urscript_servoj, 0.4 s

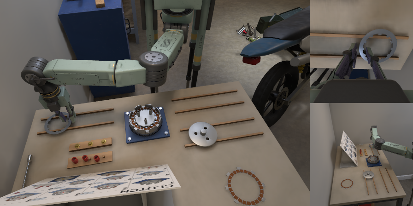R joints 7 99 87 78 81 94 79, 633 -437 37, 0 0 -100, 26 -97 0, 26. Torso joints 619. Base. Camera 1059 -29 661, -63 -7 -77, -7 100 -4
servoj([0.1304, 1.7359, 1.5237, 1.3602, 1.4161, 1.6474, 1.3820])
rq_move(199)
set_torso([0.619])
set_base([0.000, 0.000, 0.0000])

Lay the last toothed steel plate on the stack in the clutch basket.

servoj([0.1318, 1.7205, 1.5406, 1.3665, 1.4319, 1.6303, 1.3726])
rq_move(200)
